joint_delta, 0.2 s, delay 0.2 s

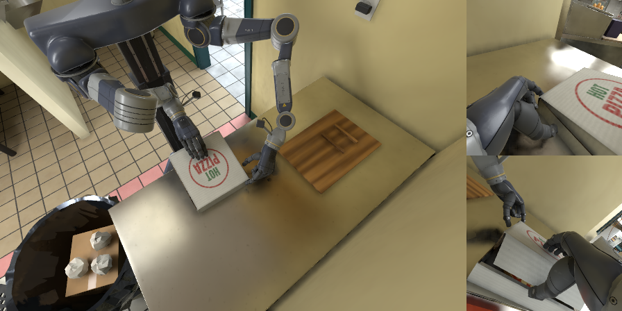R joints -16 98 -131 125 42 -108 155, 354 -21 979, 42 -4 -91, 90 -7 42, 84, tips 15 -4 124, 21 95 125, 4 95 126, -13 95 122, -28 96 107. L joints 38 88 -125 72 -4 34 139, 530 70 938, -35 -61 -71, -87 50 1, 41, tips 15 -9 124, 15 -86 126, 6 -44 74, -10 -40 66, -22 -39 59. Torso joints 622. Base. Camera 805 -145 1666, -44 26 -86, 59 80 -6

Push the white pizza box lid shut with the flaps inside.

R621544558488526662379484t500504501i501499500m500498500r500500500l500500500 L499499500501500500500498t500500500i500505500m500500500r500500500l500500500 B500500500
